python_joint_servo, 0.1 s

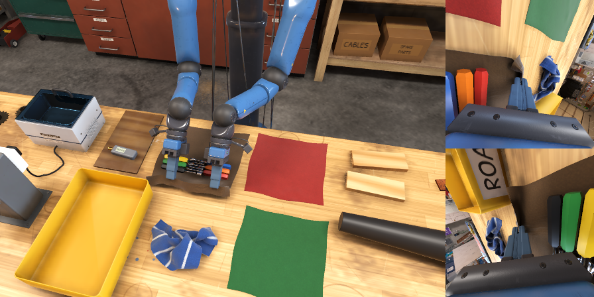R joints -9 9 104 -11 -69 -76, 631 -167 926, 70 -7 -71, -71 7 -70, 2. L joints -28 19 90 -17 -67 -67, 646 -17 926, 70 -6 -71, 71 -7 70, 2. Torso joints 686. Camera 1181 131 1799, -61 -13 -78, -16 99 -4
right.servo_j([-0.158, 0.154, 1.808, -0.190, -1.202, -1.321])
right.gripper.move(0.002)
left.servo_j([-0.490, 0.328, 1.567, -0.302, -1.176, -1.162])
left.gripper.move(0.002)
torso.move(0.686)

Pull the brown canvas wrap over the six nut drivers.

right.servo_j([-0.159, 0.159, 1.775, -0.199, -1.165, -1.316])
right.gripper.move(0.000)
left.servo_j([-0.485, 0.334, 1.535, -0.303, -1.142, -1.156])
left.gripper.move(0.000)
